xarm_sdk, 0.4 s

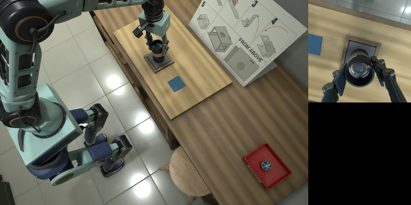R 562 -41 115, 0 0 -100, -36 93 0, 54. Base. Camera 270 -472 811, 16 33 -93, 77 -63 -8
arm.set_servo_cartesian([562.3, -41.1, 115.3, 180.0, 0.2, -158.8])
arm.set_gripper_position(335)
base.move(0.0, 0.0, 0.0)

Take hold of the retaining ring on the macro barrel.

arm.set_servo_cartesian([562.3, -41.0, 114.5, 179.9, -0.4, -208.7])
arm.set_gripper_position(278)
